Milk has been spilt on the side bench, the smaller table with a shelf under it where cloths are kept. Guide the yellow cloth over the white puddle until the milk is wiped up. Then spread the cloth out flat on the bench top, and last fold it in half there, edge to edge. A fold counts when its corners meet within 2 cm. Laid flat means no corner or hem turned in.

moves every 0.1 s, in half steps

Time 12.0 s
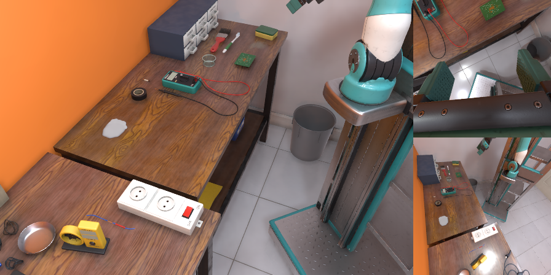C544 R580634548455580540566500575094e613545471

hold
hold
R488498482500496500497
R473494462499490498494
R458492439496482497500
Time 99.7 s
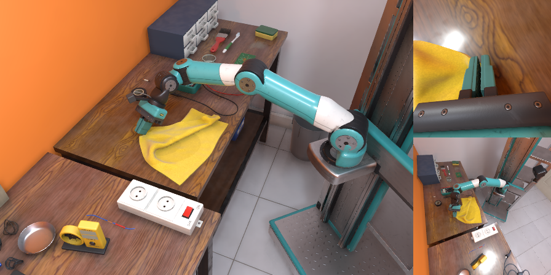C544 R443716476451572452430500572003e538664487

R526442481500506500500
R532438476502506499500
R541440462502508499500
R551454455501512497500
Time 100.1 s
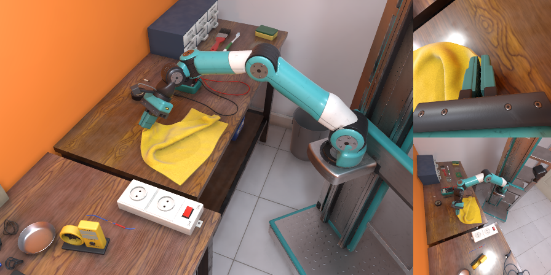C544 R448704471448573454433500575003e545647481

R555464450501514497500
R558468448504512498500
R557476446504514498500
R556484443501516497500
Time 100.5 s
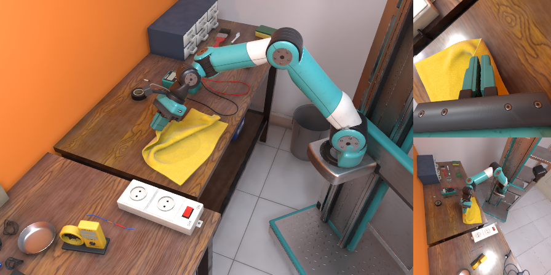C544 R461697460445574461442499581003e558630471

R552500436501516497500
R549512435501516497500
R544522433501518497500
R536526433501520497500
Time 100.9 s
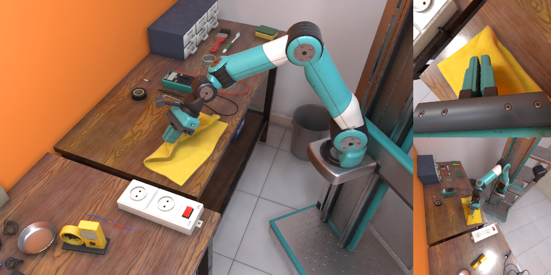C544 R472698446442575468452500588003e567622462

R520538435503520496500
R504548439503518496500
R491550450501514497500
R488548461502510499500
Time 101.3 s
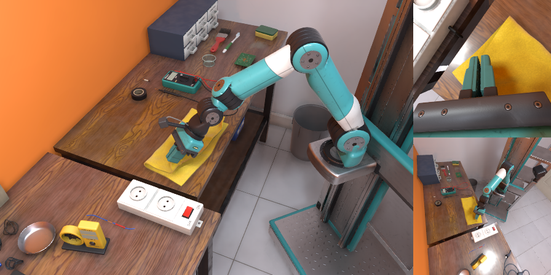C544 R473707434440577476463500593003e565623453

R491538475500506500500
R496530484500504500500
R498514492
hold
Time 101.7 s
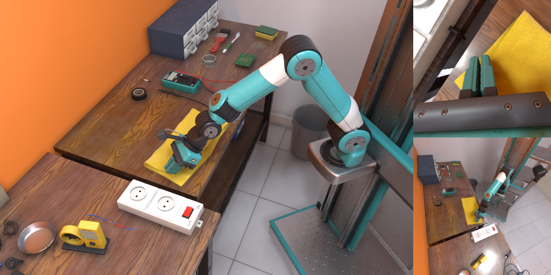C544 R472713430440577478466500594003e561626450

hold
hold
R500500500500500500540
R500500500500500500540
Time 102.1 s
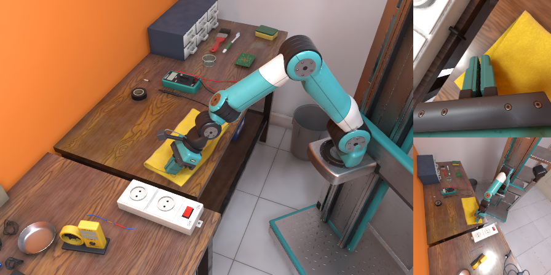C544 R472714430440577478466500594005e562626450

R500498500500502500540
R498494501
R500486500
R500478500500500500504
